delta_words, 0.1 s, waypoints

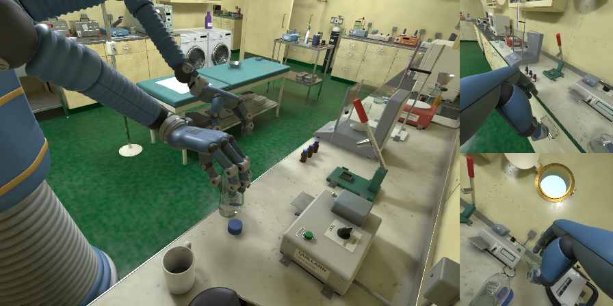R 39 473 542, 48 78 -39, 68 -62 -40, 56, tips 27 33 198, 37 113 200, 7 116 200, -22 107 194. L 51 496 893, 28 77 -58, -90 0 -44, 104, tips 26 -9 198, 37 -139 200, 7 -140 200, -22 -141 194. Camera 1541, 4 56 83, 100 -6 0

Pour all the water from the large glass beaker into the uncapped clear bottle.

R right 30 down 30 near 60 tipaway 23 cw 13 tipright 8 close 14t501527494i499483496m501488497 L down 1 tipaway 0t501500500i500500500m500500500
